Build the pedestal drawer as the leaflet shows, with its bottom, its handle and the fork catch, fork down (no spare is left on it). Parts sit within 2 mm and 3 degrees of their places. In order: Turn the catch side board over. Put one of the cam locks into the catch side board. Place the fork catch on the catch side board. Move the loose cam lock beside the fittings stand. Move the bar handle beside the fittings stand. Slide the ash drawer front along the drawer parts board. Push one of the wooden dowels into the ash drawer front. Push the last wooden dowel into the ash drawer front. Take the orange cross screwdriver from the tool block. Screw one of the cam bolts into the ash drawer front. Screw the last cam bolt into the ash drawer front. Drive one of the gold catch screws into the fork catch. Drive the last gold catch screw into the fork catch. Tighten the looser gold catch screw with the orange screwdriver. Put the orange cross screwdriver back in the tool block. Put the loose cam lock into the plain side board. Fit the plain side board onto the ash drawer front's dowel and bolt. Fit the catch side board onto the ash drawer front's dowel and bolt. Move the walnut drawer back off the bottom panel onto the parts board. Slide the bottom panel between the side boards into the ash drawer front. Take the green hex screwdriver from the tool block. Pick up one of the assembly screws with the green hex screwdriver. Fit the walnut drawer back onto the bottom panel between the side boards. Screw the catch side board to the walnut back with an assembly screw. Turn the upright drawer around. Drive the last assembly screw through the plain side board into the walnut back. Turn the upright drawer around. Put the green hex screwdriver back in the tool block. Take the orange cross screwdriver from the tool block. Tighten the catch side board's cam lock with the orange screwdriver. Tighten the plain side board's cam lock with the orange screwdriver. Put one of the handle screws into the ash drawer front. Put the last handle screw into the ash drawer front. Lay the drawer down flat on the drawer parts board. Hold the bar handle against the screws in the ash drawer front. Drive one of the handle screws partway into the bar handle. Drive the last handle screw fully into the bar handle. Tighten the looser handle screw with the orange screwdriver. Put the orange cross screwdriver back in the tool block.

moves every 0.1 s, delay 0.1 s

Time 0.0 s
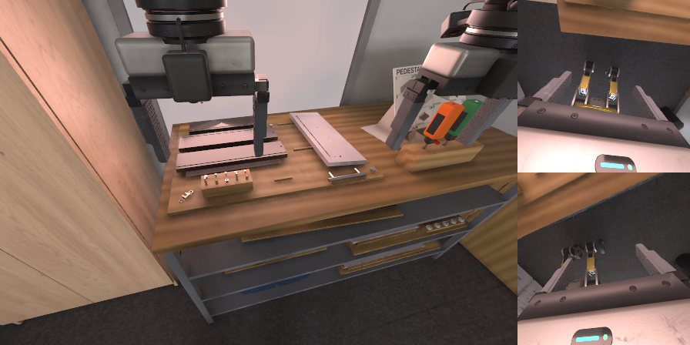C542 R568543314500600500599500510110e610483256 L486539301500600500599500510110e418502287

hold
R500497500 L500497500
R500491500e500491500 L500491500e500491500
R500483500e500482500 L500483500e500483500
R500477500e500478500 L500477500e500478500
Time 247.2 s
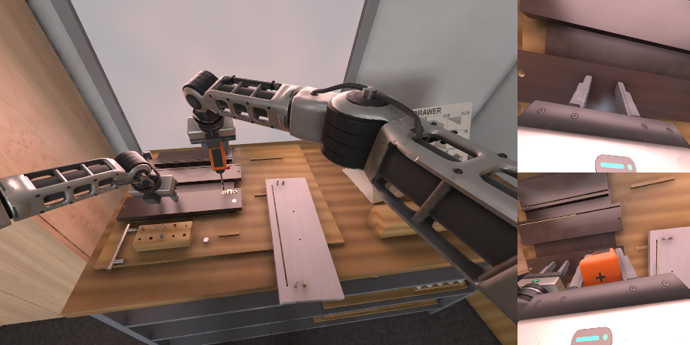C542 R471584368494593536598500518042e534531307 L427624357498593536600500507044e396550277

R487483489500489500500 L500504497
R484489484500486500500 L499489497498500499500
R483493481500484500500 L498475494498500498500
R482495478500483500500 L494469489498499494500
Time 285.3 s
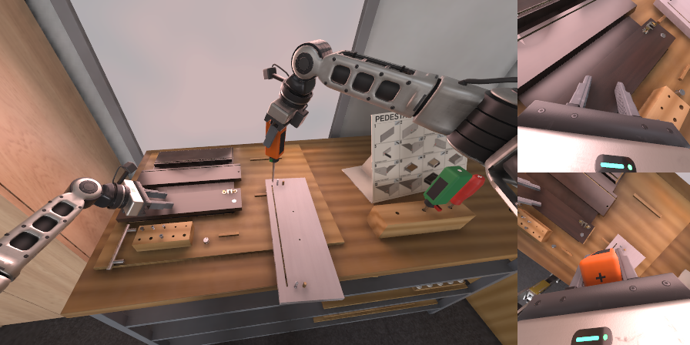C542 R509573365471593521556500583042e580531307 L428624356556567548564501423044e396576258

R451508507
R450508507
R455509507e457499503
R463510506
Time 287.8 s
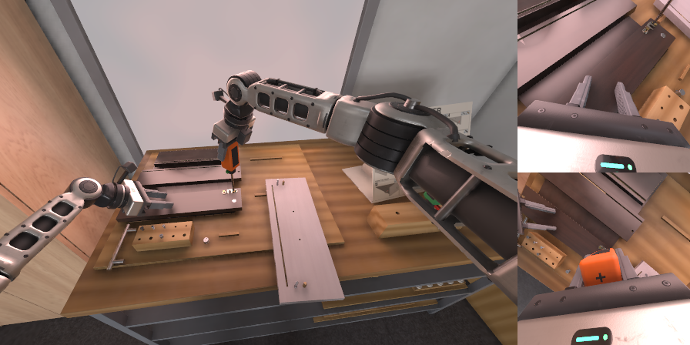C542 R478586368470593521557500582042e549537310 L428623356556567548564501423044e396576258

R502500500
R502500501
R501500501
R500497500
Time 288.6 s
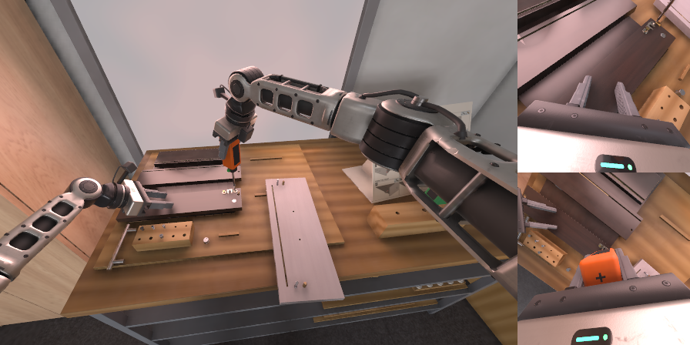C542 R479583367470593521557500582042e551535310 L428623356556567548564501423044e396576258

R499496501
hold
hold
hold
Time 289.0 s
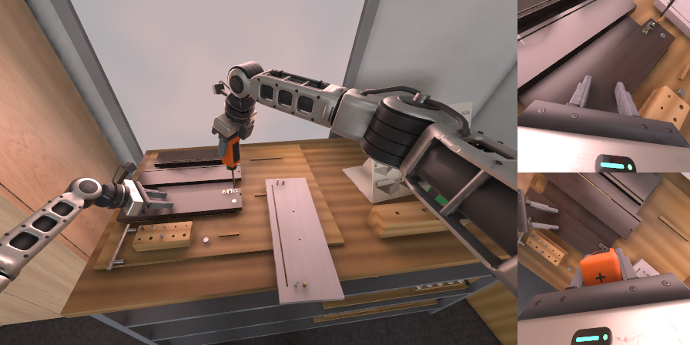C542 R479582367470593521557500582042e551535310 L428623356556567548564501423044e396576258

hold
hold
hold
hold
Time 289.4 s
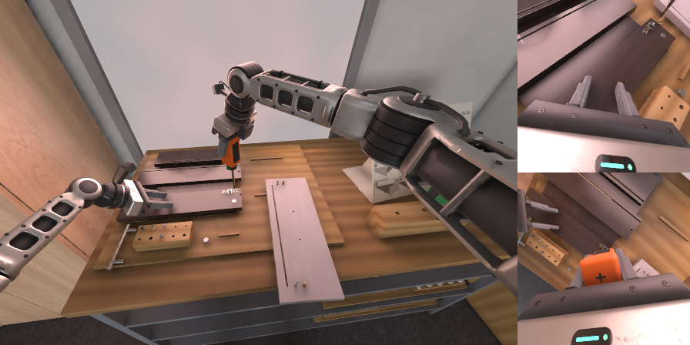C542 R479582367470593521557500582042e551535310 L428623356556567548564501423044e396576258

hold
R500502502
R500503503
R499506505
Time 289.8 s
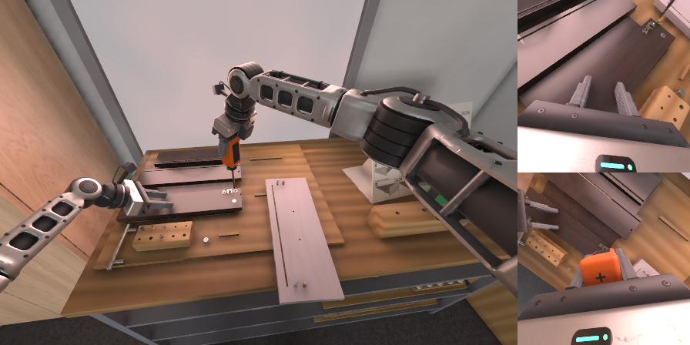C542 R479583367470593521557500582042e551535310 L428623356556567548564501423044e396576258

R499507505
R499507504
R500506504500500499500
R499505503
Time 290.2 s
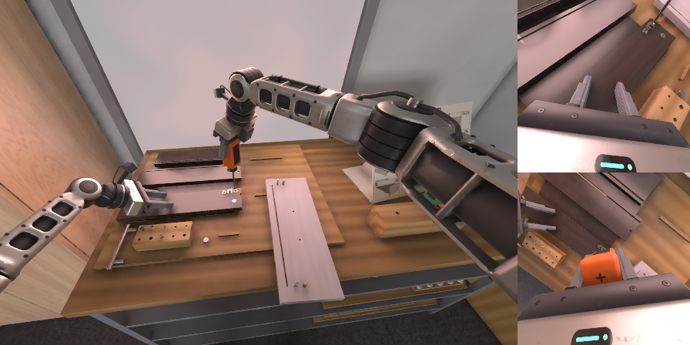C542 R479585368470593521557500582042e550536310 L428623356556567548564501423044e396576258

R499504502
R499504501
hold
R500501500
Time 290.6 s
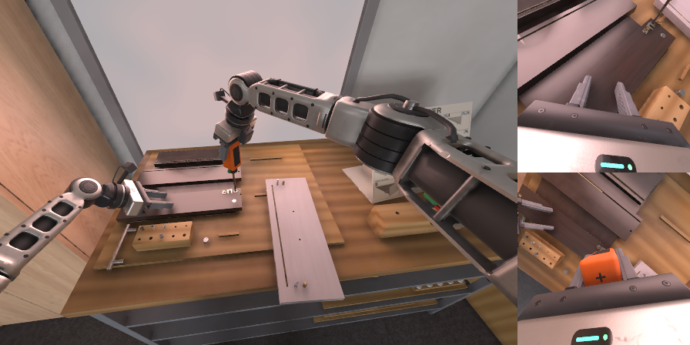C542 R479587369471593521557500582042e549537310 L428623356556567548564501423044e396576258

hold
R500501500
R499501500
R499501500
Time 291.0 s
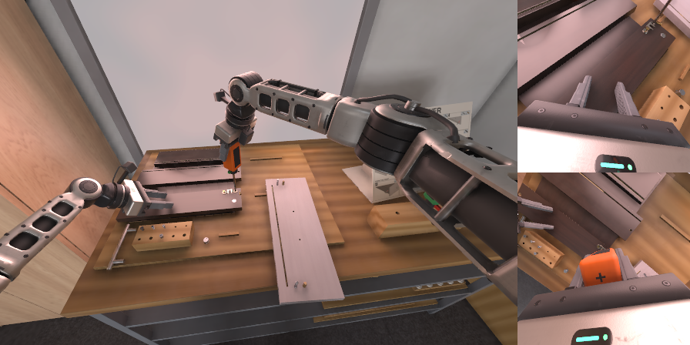C542 R479587368471593521557500582042e550537310 L428623356556567548564501423044e396576258

hold
R500501501
R500502501
R499502501
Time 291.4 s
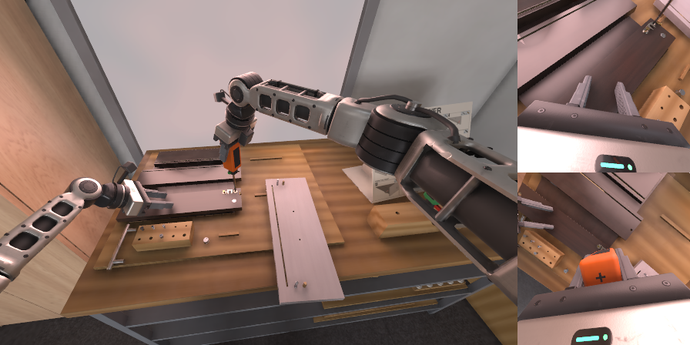C542 R479587368471593521557500582042e550537310 L428623356556567548564501423044e396576258

R499503501
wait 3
R499502502
R499501502
R499498502
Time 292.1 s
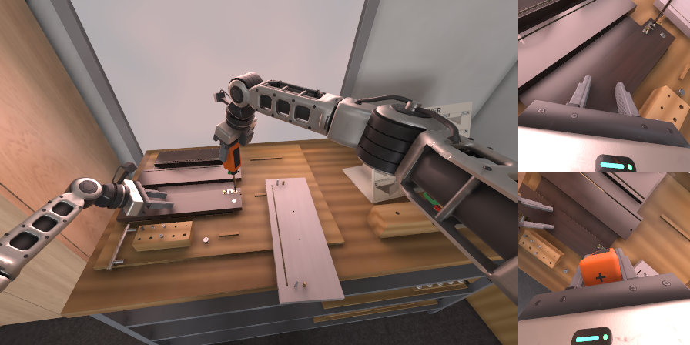C542 R479587368471593521557499582042e550537310 L428623356556567548564501423044e396576258

R498495502
R497490503
R496487503e496490500
R496485504e495487500
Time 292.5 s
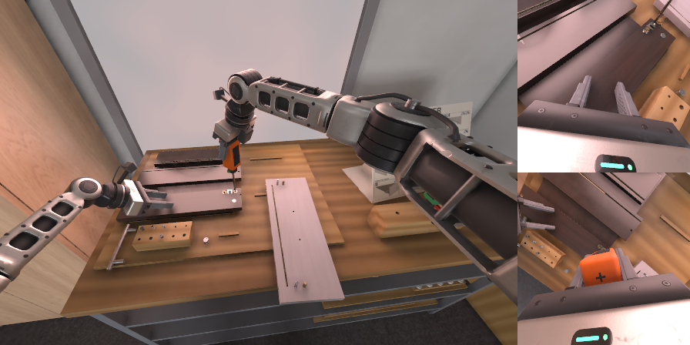C542 R479585368471593521557500582042e549536310 L428623356556567548564501423044e396576258

R496485505
R496489504
R497493503
hold
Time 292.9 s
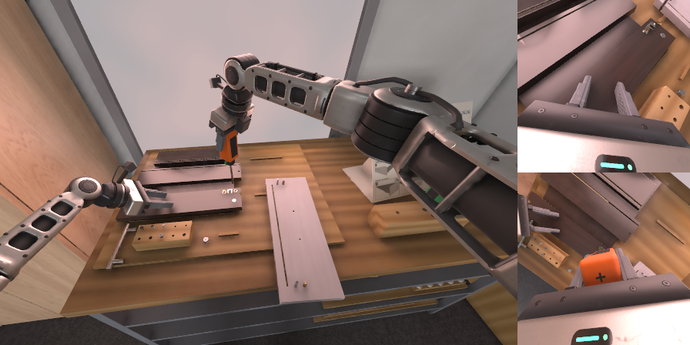C542 R477579369471593521557500582042e546532310 L428623356557567548564501423044e396576258

hold
hold
R506498501
R514495499 L500515496
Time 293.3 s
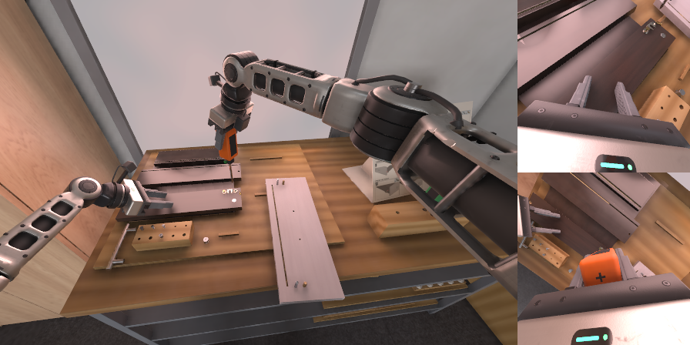C542 R477578369471593521557500582042e547531310 L428623356556567548564501423044e396576258

R526490497 L500514496
R535487495 L500512497
R539485494 L499510497
R538486494 L500508497
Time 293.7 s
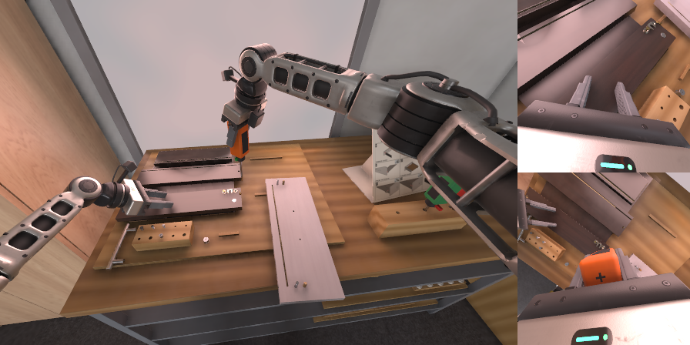C542 R490573367471593521557499582042e563530310 L428623355556568547564500423044e396576258

R529489496 L500506498
R518493497 L500504499
R508497499 L499503499
L500500499
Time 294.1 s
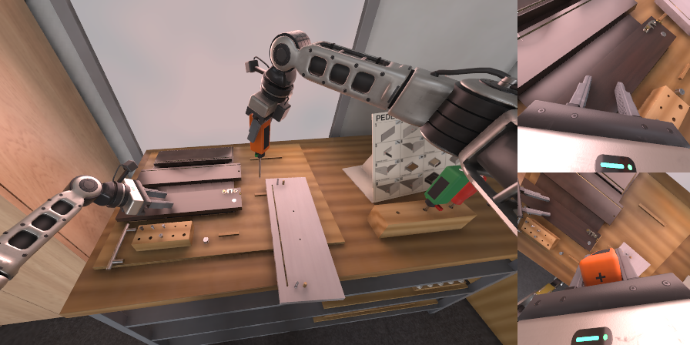C542 R501569365471593521557500582042e572529309 L428623355556569547564500423044e396575258

L500495499
L500488500
R500499499 L500476501
L500468501
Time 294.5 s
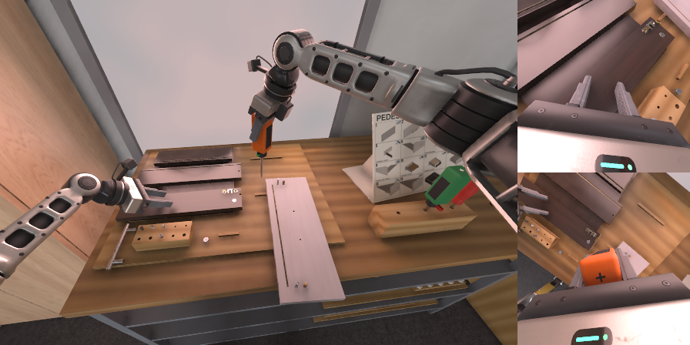C542 R501569365471593520557500582042e572529308 L428620355555570546564500423044e395574258

L499471500
L500479499
L500489499
hold
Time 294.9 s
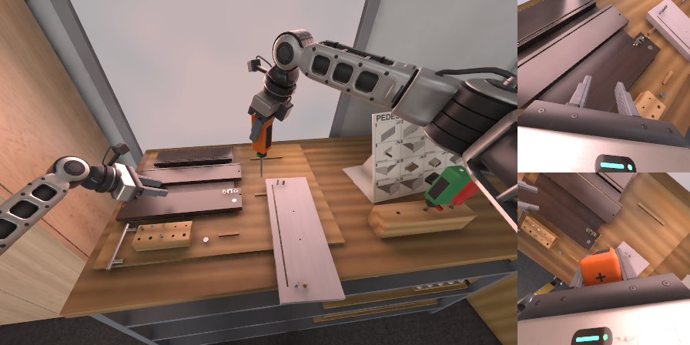C542 R501569365471593521557500582042e572529308 L428609355555570546564500423044e392570258

hold
hold
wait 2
R501498498
hold
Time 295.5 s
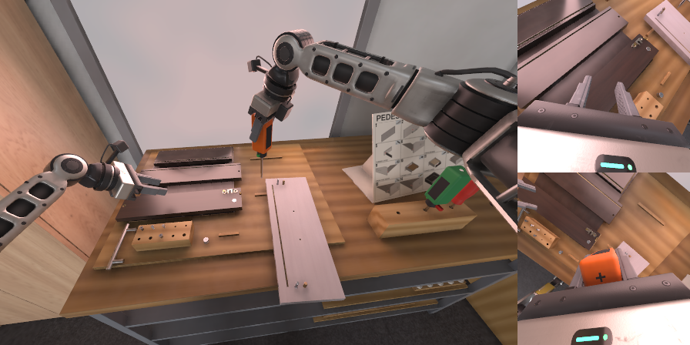C542 R501569365471593520557500582042e572529308 L428608355555570546564500423044e392570257

hold
L500500500
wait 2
B500500495
B500500483
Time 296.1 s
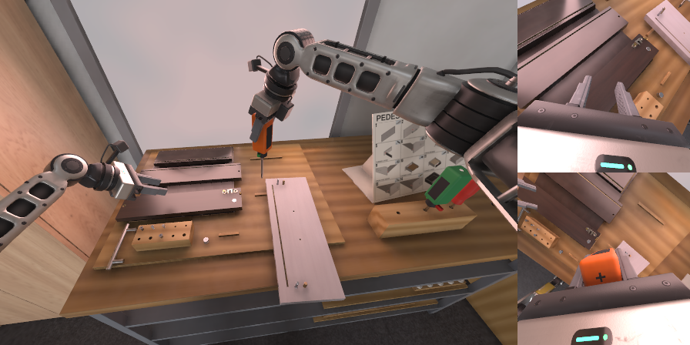C542 R502569365471593521557500582042e573529308 L428608355555570546564500423044e392570257

B500500469
R502499500 L502500501 B500500456
R502499500 B500500446
Re503497499 B500500437
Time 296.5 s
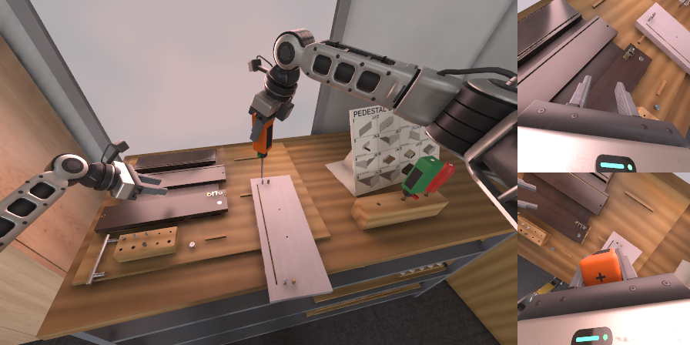C542 R502569365471593521557500582042e571529310 L429608355555570546564500423044e391570255

R501499499 B500500431
L501500500 B500500428
B500500427
B500500429
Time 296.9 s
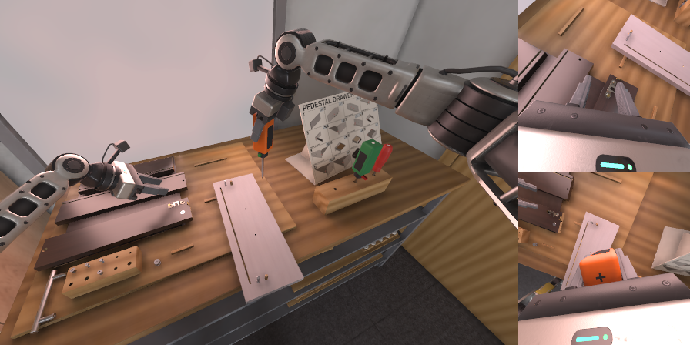C542 R502569365471593521557500582042e573529308 L429608355555570546564500423044e392570258

B500500435
B500500443
L499499499 B500500453
B500500464
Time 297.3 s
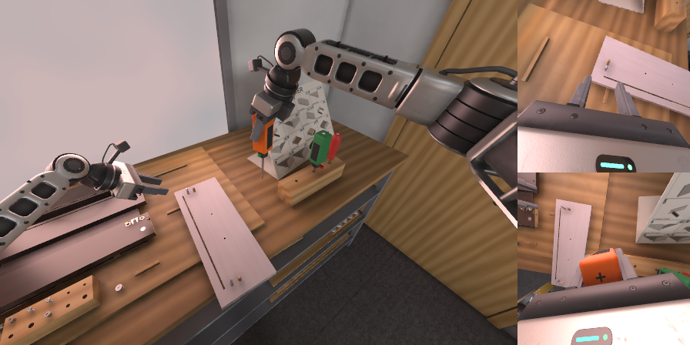C542 R502569365470593520557500582042e572529309 L429608355555570546564500423044e391570256

R499499500 L499500499 B500500478
L499500499 B500500491
R498499500 L498500499
hold
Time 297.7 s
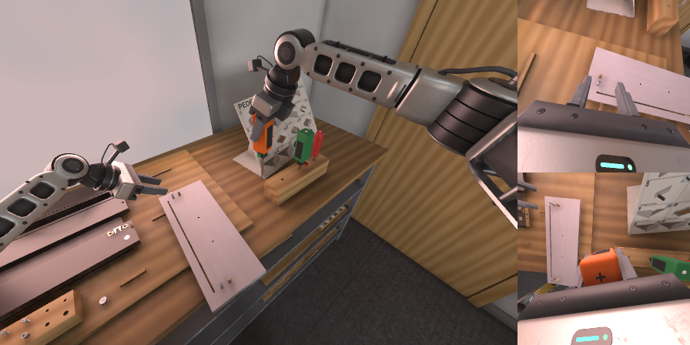C542 R502569365471593520557500582042e573529308 L429608355555570546564500423044e392570258

hold
hold
L499500499500501502475
L498501497500503505500
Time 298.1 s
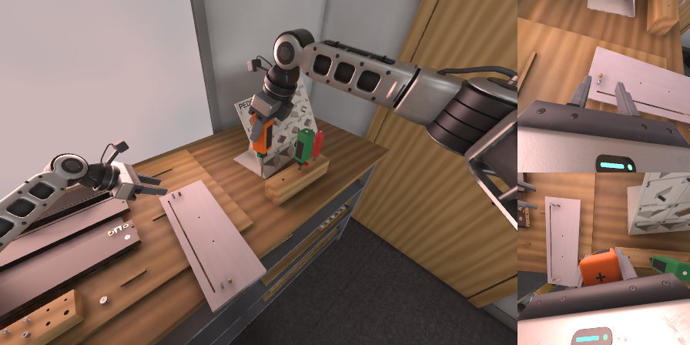C542 R502569365471593520557500582042e573529308 L428608355555570546564500423041e392570258

L497502495501505510500
L497503493501507514500
L496502492501508515500
L495503492501509515500
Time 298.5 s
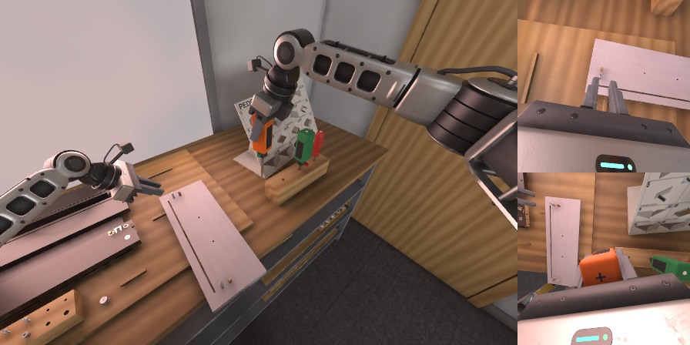C542 R502569365471593521557500582042e573529308 L427609352546578542556511418019e391568258

L495503492501509516500
L494503492500508516500
L494502492500508516500
L495502492501509516500
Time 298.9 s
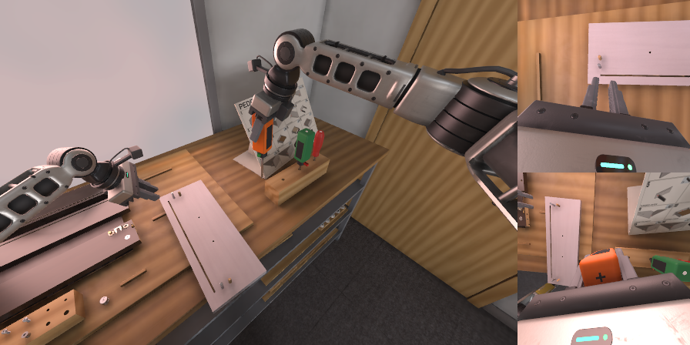C542 R502569365471593520557500582042e573529308 L424610348530588537538525411019e389565258

L495502492501509516500
L495502493501508516500
L495502493501508516500
L494502492501509515500
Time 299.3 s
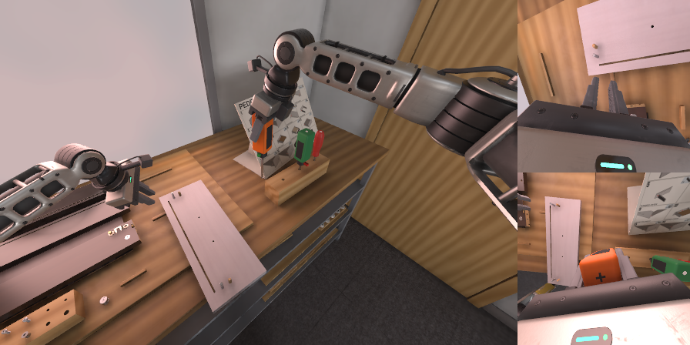C542 R502569365471593520557500582042e573529308 L422611345512592536519534408019e388563259

L494501492500509515500
L495501493500508516500
L496501494501508516500
L495501493501509516500
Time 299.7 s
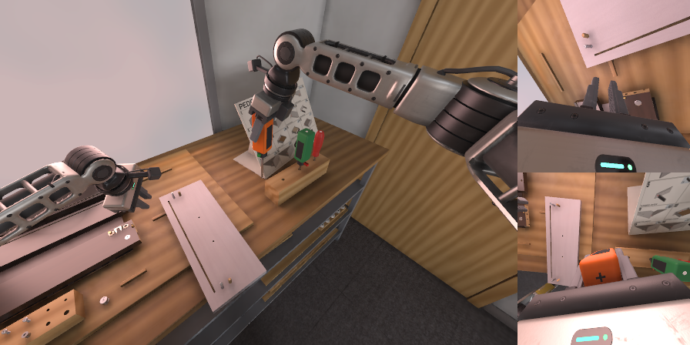C542 R502569365471593520557500582042e573529308 L420612342496593536501536407019e388562259

L494500493501509516500
L494500493501508515500
L495501493501508516500
L495501493501508516500
